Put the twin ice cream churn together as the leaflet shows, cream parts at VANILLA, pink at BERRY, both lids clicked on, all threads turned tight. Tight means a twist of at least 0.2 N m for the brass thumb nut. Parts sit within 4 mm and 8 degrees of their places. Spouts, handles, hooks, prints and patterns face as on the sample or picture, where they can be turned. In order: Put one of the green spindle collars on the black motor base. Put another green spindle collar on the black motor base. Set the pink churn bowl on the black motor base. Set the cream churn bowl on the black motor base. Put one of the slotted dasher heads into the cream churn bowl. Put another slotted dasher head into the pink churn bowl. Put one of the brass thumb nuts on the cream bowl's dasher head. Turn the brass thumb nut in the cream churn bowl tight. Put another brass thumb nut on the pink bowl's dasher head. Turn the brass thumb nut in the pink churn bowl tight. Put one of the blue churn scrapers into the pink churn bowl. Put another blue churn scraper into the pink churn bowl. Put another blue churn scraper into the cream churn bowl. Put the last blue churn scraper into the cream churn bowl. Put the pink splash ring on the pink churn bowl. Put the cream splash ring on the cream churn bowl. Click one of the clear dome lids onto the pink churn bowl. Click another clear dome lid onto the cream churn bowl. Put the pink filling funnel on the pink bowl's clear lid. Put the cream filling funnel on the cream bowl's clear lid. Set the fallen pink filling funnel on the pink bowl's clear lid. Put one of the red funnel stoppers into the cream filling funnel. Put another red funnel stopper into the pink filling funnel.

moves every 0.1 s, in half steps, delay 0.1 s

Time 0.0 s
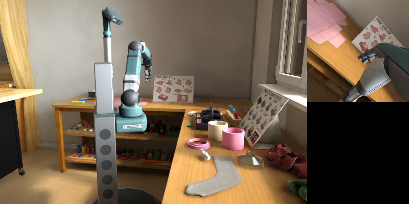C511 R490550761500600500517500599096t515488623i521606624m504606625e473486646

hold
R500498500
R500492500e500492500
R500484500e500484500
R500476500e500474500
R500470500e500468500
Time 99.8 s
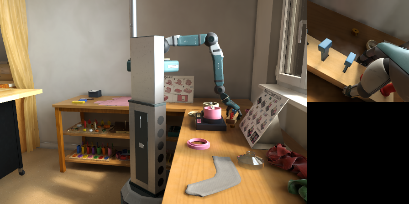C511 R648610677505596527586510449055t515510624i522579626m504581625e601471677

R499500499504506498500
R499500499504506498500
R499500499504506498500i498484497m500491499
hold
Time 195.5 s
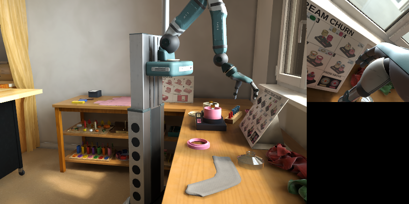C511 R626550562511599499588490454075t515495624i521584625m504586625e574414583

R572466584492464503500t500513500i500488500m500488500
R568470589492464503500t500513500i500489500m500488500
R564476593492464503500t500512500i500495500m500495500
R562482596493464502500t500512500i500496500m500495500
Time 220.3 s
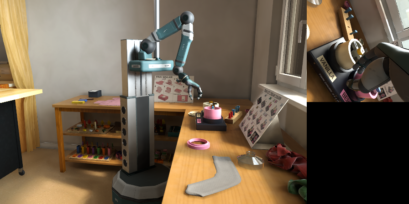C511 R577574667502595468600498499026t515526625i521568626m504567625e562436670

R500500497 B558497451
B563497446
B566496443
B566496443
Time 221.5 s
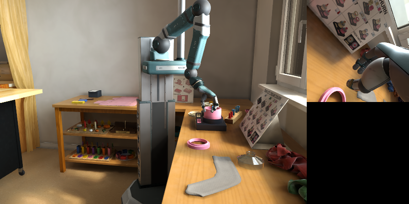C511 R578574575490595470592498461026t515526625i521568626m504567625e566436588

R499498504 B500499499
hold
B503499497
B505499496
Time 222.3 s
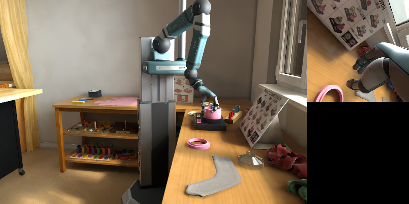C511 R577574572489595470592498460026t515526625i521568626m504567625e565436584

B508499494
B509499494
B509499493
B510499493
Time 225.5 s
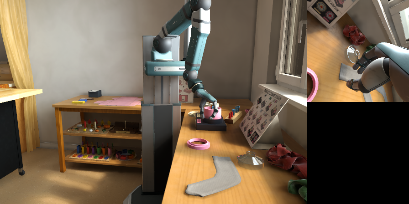C511 R568574540485595472585498447026t515526625i521568626m504567625e558436554

hold
hold
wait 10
B500500501
B501500506
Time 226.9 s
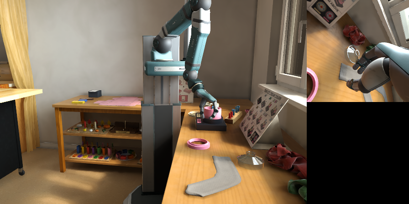C511 R568574540485595472585498447026t515526625i521568626m504567625e558436554

B502500515
B504500525
B505500534
R501500501 B506500543
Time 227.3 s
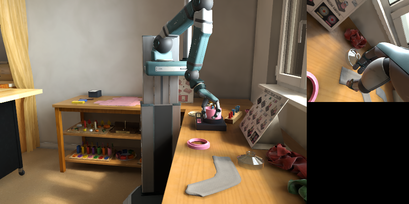C511 R574574542487595471588498453026t515526625i521568626m504567625e563436555

B507500551
B508500558
B509501565
B510501571
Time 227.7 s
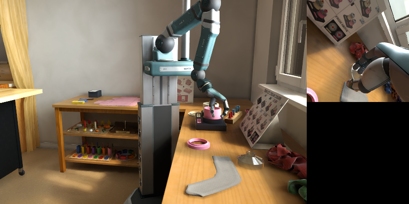C511 R587574550492595470595498468026t515526625i521568626m504567625e575436561

B511501575
B512501579
B512501583
R501500501 B512501586
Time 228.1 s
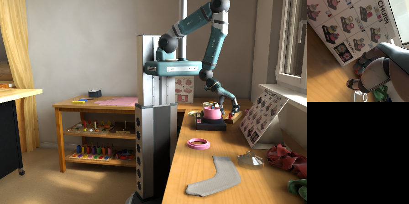C511 R604574563499595469599498490026t515526625i521568626m504567625e589436572

B512501586
B513501585
B513501584
B512501582
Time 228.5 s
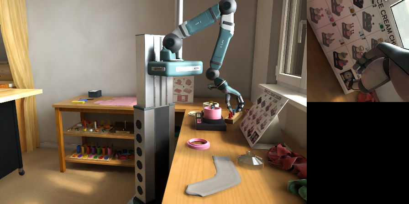C511 R618574582507595469599498515026t515526625i521568626m504567625e601436587

B511501579
B511501574
B510501568
R500500497 B509501561
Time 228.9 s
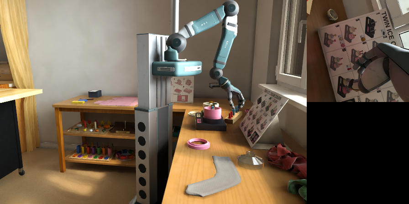C511 R626574601513595472593498536026t515526625i521568626m504567625e609436602

B508501553
B507500545
B505500537
B504500528
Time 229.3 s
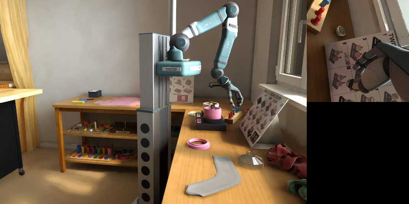C511 R629574614517595474587498549026t515526625i521568626m504567625e612436613

B503500518
B502500509
R500500497
hold
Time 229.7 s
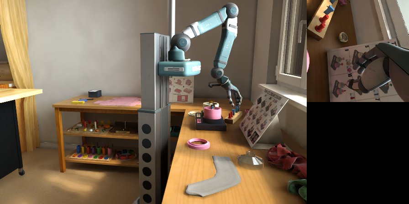C511 R630574617518595474586498552026t515526625i521568626m504567625e613436615

hold
R502500504 B500500500
R510504525500494500500
R520506550501486501500
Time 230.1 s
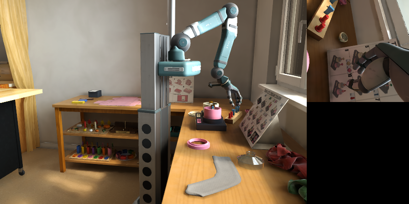C511 R630574619519595475585498553026t515526625i521568626m504567625e612436617

R529510575501482501500
R537512593501478501500
R539514603503478503500
R538514604503480503500
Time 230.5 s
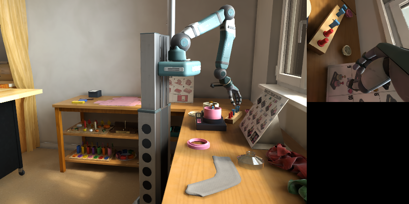C511 R638577637521595478576498565026t515526625i521568626m504567625e610438628

R538514604503482503500
R539512606501482501500
R539512606501484501500
R538512604503486503500
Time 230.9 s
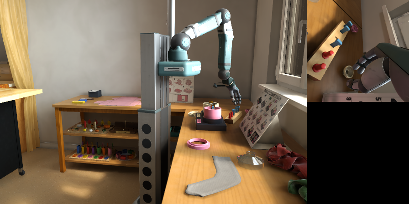C511 R646580659522596482567499574026t515526625i521568626m504567625e608441639

R538512604503488503500
R538514604501488501500
R538514604501488501500
R538512604501490501500
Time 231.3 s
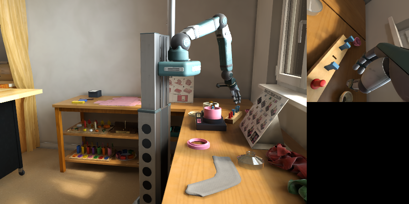C511 R655583682521597484560500580026t515526625i521568626m504567625e606448648

R538512604503492503500
R538514604503492503500
R538514601501492501500
R536512597501494501500
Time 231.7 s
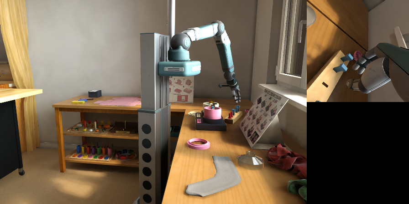C511 R663586704520597486555501584026t515526625i521568626m504567625e605458656

R530508581501496501500
R521506560503496500500
R512504532
hold
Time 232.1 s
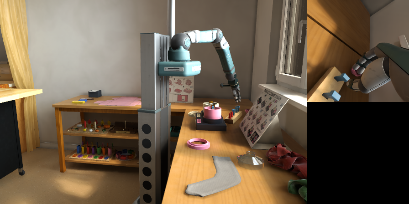C511 R668587717519597488553500585026t515526625i521568626m504567625e604467660

hold
hold
R501514499500500500500
R503528497
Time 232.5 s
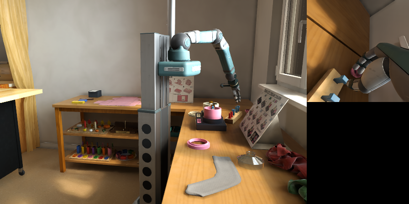C511 R668589717520597488553500585026t515526625i521568626m504567625e604468660

R506536497500502500500
R506534497
R504530496
R503526497
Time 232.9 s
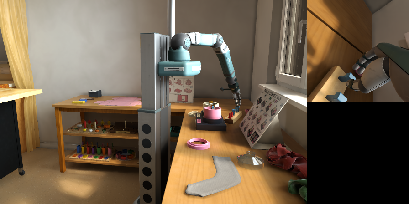C511 R670596716519597488553500585026t515526625i521568626m504567625e605475660

R501516499
hold
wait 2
Rt500505500i500494500m500495500
hold
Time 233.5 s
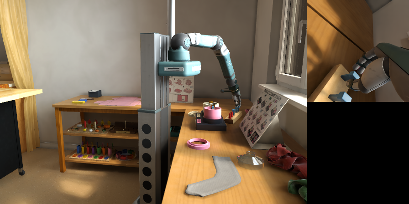C511 R670598716520597488553500585026t515526625i521568626m504567625e605477660

Rt500505500i500493500m500495500
Rt500505500i500493500m500495500
Rt500505500i500494500m500495500
Rt499505500i500493500m500495500
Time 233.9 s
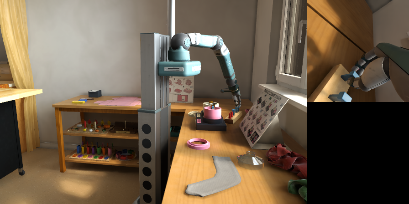C511 R670598716520597488553500585012t516533625i521559626m504561625e605477660

Rt499500500i500497499m500495500
Rt500504499i500496499m500499500
Rt501511496i500493497m501498498
Rt502517494i499490496m501497497
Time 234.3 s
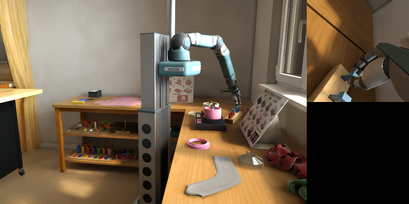C511 R670598716520597488553500585009t515533625i521556626m504558626e605477660

R499488499t502518494i499489496m500495498
R499464499m500495498
R501438499
R498420496
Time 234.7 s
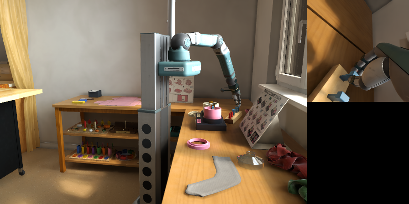C511 R670593716520597488553500585007t515535624i521556626m504558625e605471659

R492414482499502501500
R485418463499504501500
R477426445499506501500
R470436432500506500500
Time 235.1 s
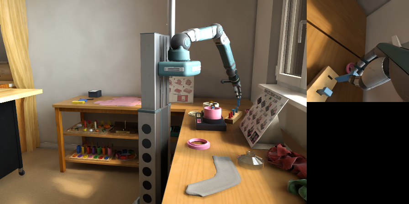C511 R667575711519597487555500584007t515535624i521556626m504558625e602452655

R465446423499506501500
R463454418499506501500
R462458417499508501500
R460462416499508501500
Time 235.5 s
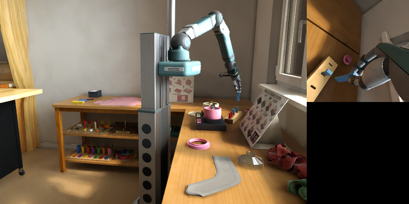C511 R660564694519597486559500581007t515535624i521556626m504558625e599435647

R459464417499508501500
R459466417499508501500
R464470427499508501500
R473476443499506501500
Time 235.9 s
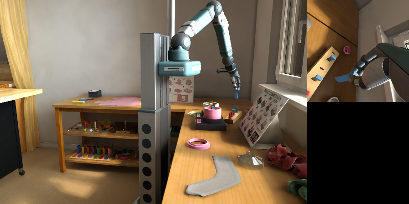C511 R651556677517597485563501577007t515535624i521556626m504558625e594424639

R483484465
R493492483
hold
R501502499499500501500
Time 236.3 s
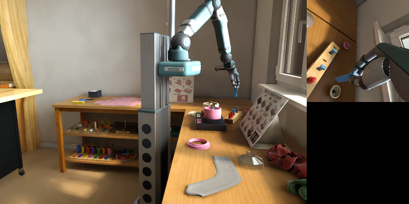C511 R648553671517597484565501576007t515535624i521556626m504558625e592421636

hold
hold
B499500498
B495500493
